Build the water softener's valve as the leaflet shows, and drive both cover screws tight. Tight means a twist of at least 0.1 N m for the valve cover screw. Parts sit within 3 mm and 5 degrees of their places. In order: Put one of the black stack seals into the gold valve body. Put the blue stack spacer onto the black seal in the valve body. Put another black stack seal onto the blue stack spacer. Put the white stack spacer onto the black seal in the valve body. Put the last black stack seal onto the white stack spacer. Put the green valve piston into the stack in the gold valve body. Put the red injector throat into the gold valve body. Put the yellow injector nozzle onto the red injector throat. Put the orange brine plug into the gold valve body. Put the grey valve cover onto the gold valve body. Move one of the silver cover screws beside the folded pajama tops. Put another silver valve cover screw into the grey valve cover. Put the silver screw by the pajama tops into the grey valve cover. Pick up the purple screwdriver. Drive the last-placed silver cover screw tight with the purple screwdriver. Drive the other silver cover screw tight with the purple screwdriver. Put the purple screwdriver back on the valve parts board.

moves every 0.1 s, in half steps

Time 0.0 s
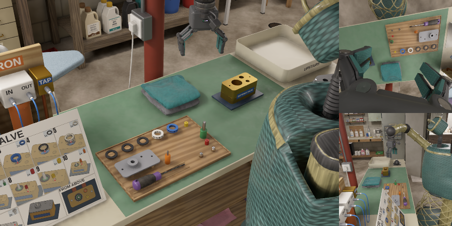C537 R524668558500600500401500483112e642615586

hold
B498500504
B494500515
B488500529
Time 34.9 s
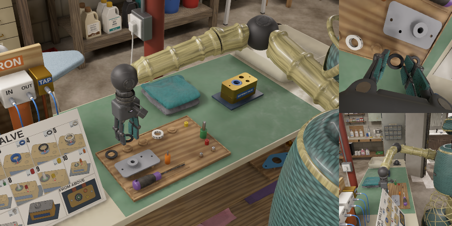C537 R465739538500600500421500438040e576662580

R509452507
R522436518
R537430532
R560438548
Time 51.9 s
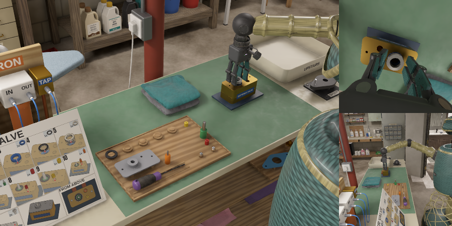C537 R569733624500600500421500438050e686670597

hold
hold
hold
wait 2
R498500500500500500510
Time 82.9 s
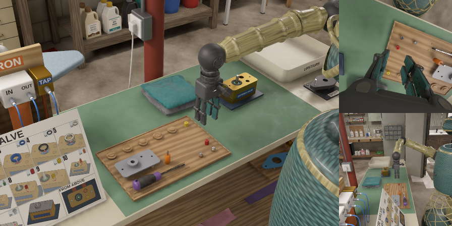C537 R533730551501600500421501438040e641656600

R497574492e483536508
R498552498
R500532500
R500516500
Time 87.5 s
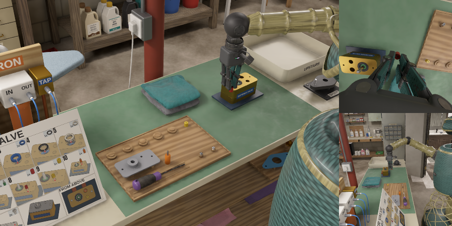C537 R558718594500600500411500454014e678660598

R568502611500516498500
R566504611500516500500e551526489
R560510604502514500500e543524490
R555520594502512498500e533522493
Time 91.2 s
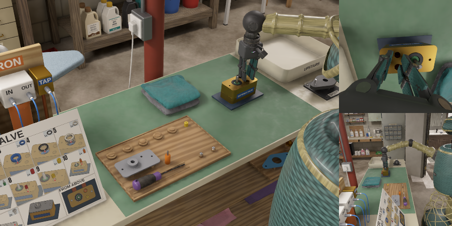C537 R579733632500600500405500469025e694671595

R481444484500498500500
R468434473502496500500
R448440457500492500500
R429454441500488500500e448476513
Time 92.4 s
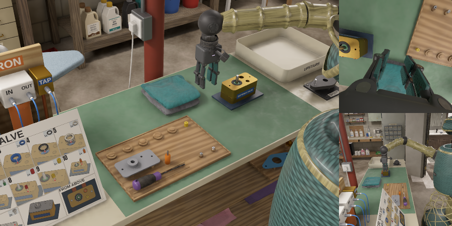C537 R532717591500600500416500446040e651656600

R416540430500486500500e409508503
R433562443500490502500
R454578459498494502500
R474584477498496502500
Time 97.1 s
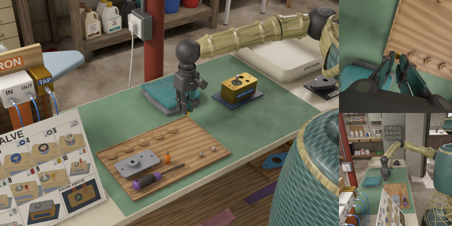C537 R516735577500600500421500438014e632662601

R524434520500502500500
R541428534500506500500
R561438552500510498500
R578454566500512498500
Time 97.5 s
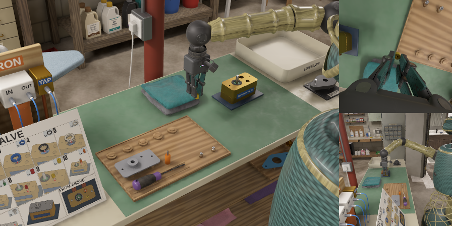C537 R526722586500600500418500443014e643657601

R593472577500516498500e599510500
R600488582500518500500e605516496
R604498587500518500500e605518492
R604498587500516498500e599520490
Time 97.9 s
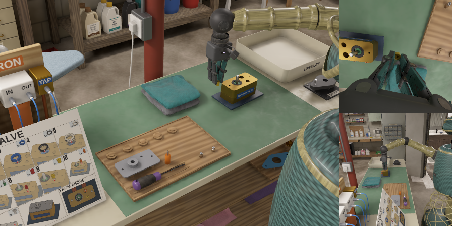C537 R547719604499600500412499453014e665659600

R604500585500516498500e594522487
R604502585500516498500e586522484
R599508582502516498500e578524483
R589518575502514498500
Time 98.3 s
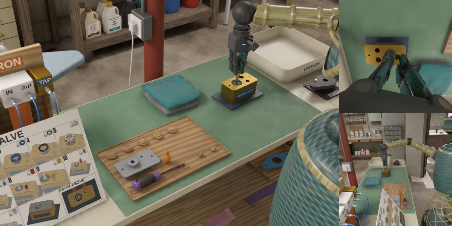C537 R569720623499600500407499464014e685665597

R571530559500512498500
R554540543500508498500
R533542527502504498500
R519538514
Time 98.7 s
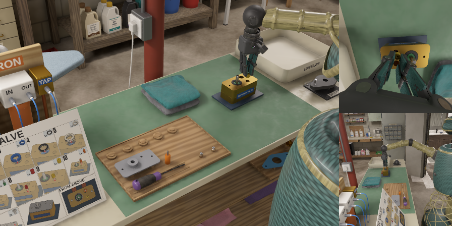C537 R579728631500600499405500469014e693669595

R506524505
R500512500
R498504498
hold
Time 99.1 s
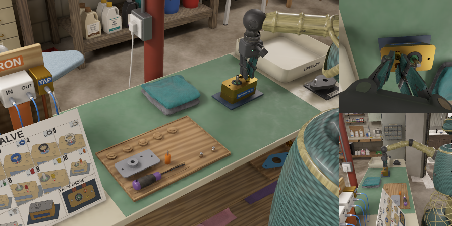C537 R580731632500600500405500469014e694670595

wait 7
R498498498
hold
hold
hold
R500502498
R498504498
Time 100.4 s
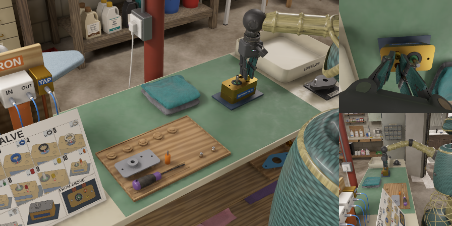C537 R579732631500600500405500469014e694670595

R498510498
R498512498
R500512500
R498512498
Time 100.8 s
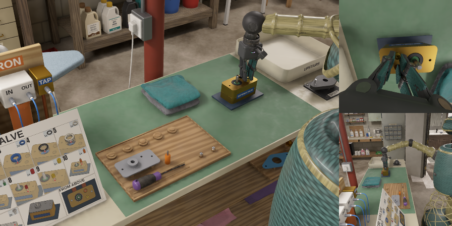C537 R579734632500600500405500469014e694671595

hold
hold
hold
R498498498500502500510
hold
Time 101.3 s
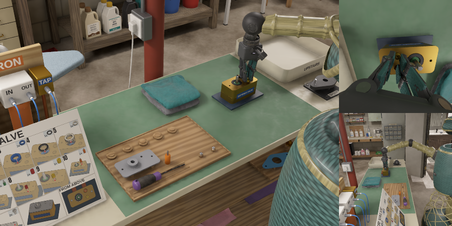C537 R579735631500600500405500469014e694671595

hold
R500500500
R500496500
R500492500
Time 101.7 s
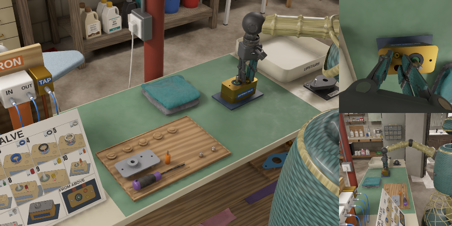C537 R579734631500600500405500469024e694671595

R498478498
R495460493
R486444483500498500516
R475434467e488482501
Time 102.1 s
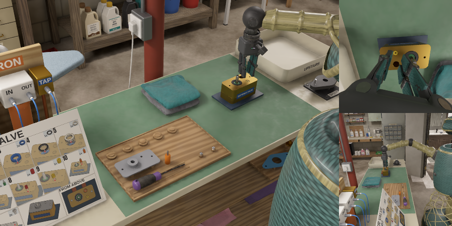C537 R578727630500600500405500469029e693668595

R459440450500496500500
R445454430500492500500
R432470413500490500500
R423486400500490500500
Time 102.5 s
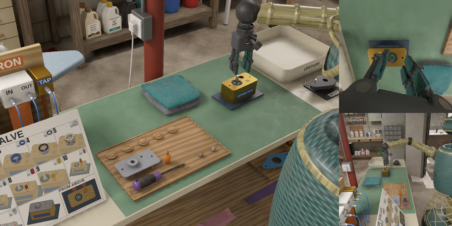C537 R567717616500600500407500464040e686663596

R420496398498490500500
R418500396498490500500e428482515
R418500396498490502500
R418500396500490502500
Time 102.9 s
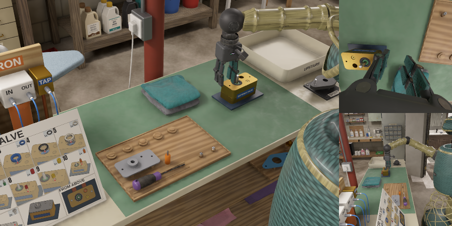C537 R551716593500600500410500457040e671658599

R418500396500490500500
R418500394498490500500
R418498396498490502500e401482500
R420498396500490502500e400484498
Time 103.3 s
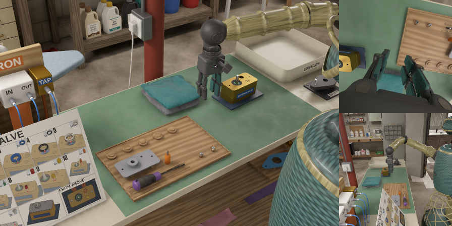C537 R534716571501600500413501451040e650652599

R420500396500490502500
R416500393498490502500
R418502396498490502500
R422504398498490502500
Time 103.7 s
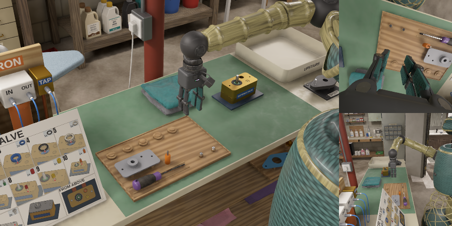C537 R517717549500600500417500445040e626648596

R425514404500490502500
R432526415500490500500
R446542432498492500500e419520482
R464554452e443528490
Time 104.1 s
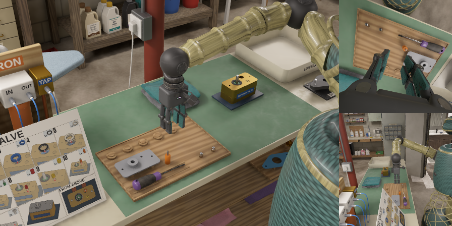C537 R503722530501600500421501439040e605647590

R480556474500498502500e464530498
R491550489
R496536496
R500522500
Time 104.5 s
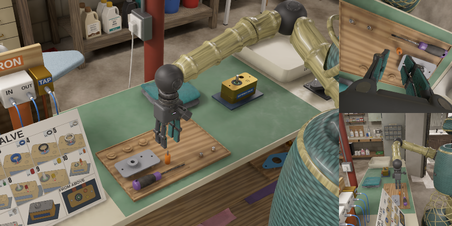C537 R500733526500600500421501438040e599653590

R500510500
hold
hold
hold
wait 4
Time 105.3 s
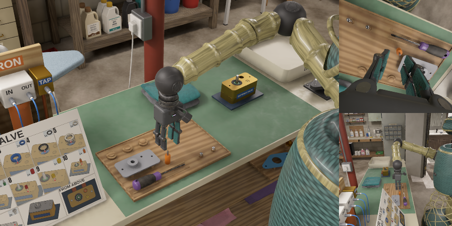C537 R500734526500600500421500438040e599653590

R498506500500500500477
R494512497
R492520495
R492524495
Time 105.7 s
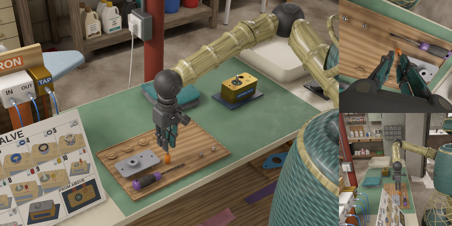C537 R499736526500600500421500438017e598655590

R494524497
R496522500
R498518500
R500512498
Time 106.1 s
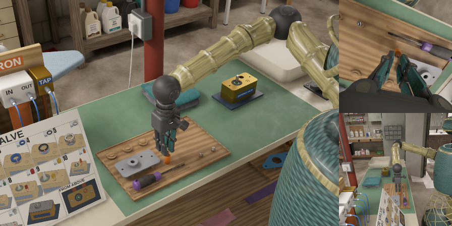C537 R498741526500600500421500438017e596657590

hold
R500502500
R500500500500500500483
hold
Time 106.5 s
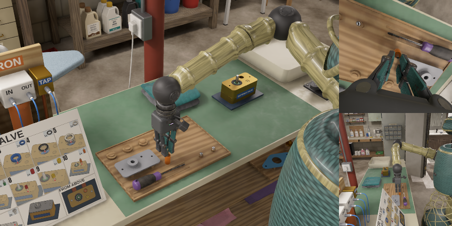C537 R498742526500600500421500438009e596657590

hold
hold
R500498500
R500490500
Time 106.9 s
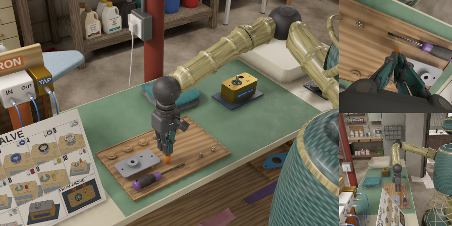C537 R498742526500600500421500438005e596657590

R500478500
R500466500
R500460500
R500464500
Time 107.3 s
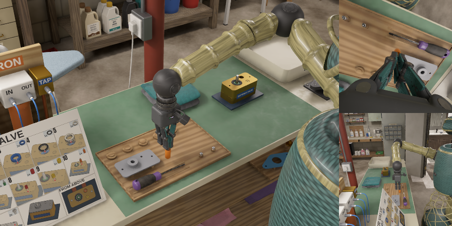C537 R498734526500600500421500438005e597654589

R500472500
hold
hold
R500500498
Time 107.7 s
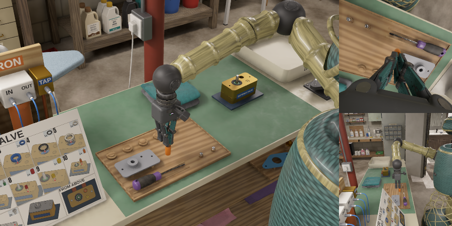C537 R498732526500600500421500438005e598652589

hold
hold
hold
R500496500
R500486500
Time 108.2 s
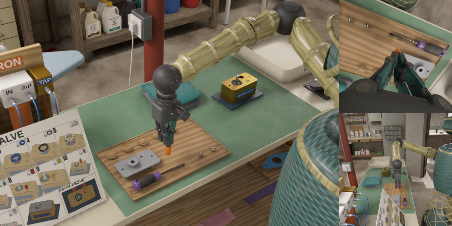C537 R498732526500600500421500438005e598652589

R502468504
R505452509
R516436524
R526428539
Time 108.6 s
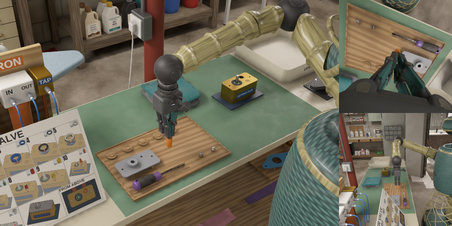C537 R500722528500600500421500438005e602647589

R542436560
R555454580
R563472595e598508528
R568486603e602520528
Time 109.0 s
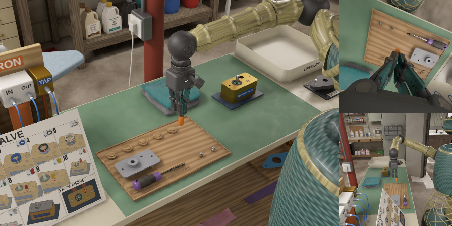C537 R510711544500600500421499438005e620646594

R572494607e604526526
R574498608e601522520
R574502608e599520514
R572502607e594522509
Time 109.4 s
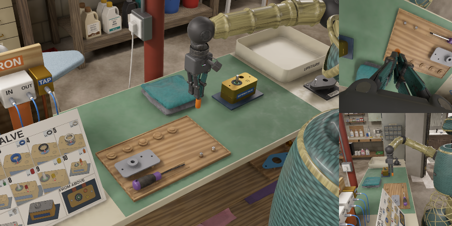C537 R526711567499600499421499438005e642651599

R572500607e590526507
R572500607
R574500608
R572500607
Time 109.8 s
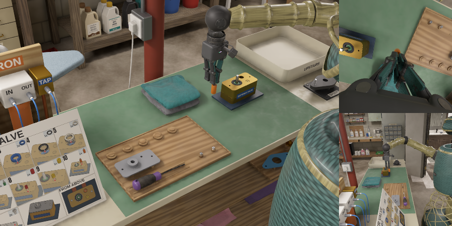C537 R541711591499600499422499438005e661656600

R572500605
R572500607502502498500
R572500605e557524493
R572502605
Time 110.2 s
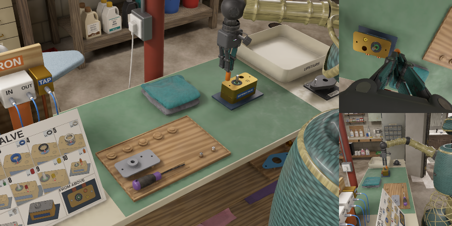C537 R556711614499600499421499439005e676661598

R569510599
R562518590
R547530571
R533540553
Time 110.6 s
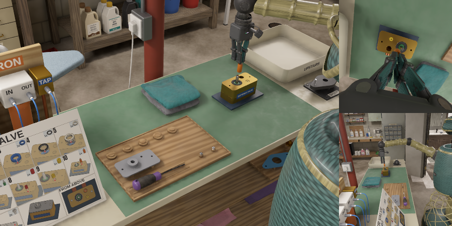C537 R570715633499600499421499439005e684665597

R519542532
R509536515
R502522504
R500512500
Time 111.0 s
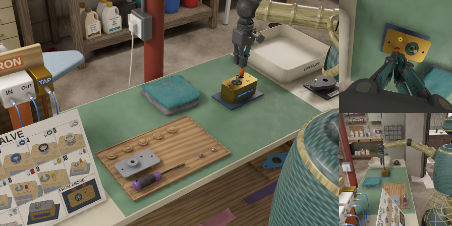C537 R573722638500600500421500439005e686668597

hold
R498502498
hold
hold
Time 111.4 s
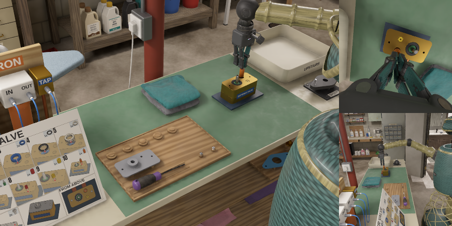C537 R573723638499600500421500439005e686668597

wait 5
R498498498
hold
hold
hold
R500502498
R500506498
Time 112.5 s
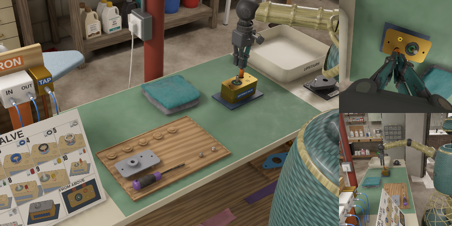C537 R572724638499600500421500439005e686668597

R500510498
R500514498
R500520498
R500526498
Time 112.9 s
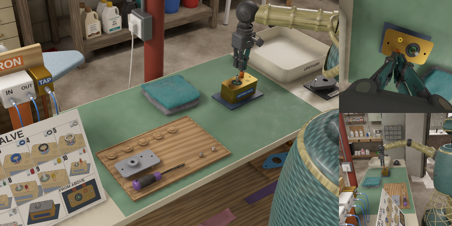C537 R573726638500600500421500439005e686669597

R500532500e498516504
R500536500e500520504
R500536500500500500500
R498534500
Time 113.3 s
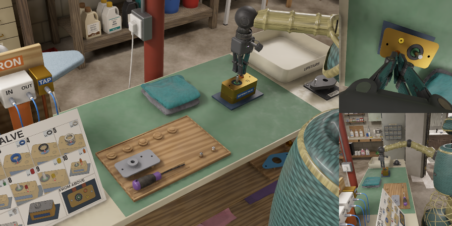C537 R573732638500600500421500439005e686672598

R498528500
R498522498
R500516498
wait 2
R500518498
R498520498
hold
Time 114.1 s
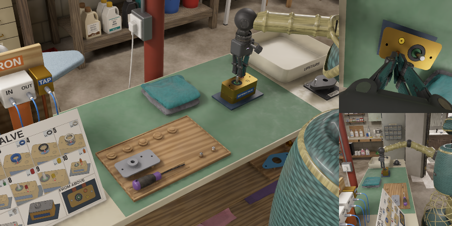C537 R572734638500600500421500438005e686672598

hold
R500510498
R500502498500500500510
R500500498500500500509
hold
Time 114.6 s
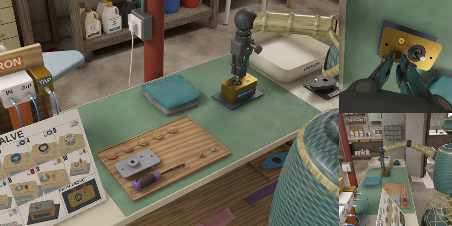C537 R572734638501600500421501438015e685672598

hold
R498496500
R498492500
R498484498500500500532
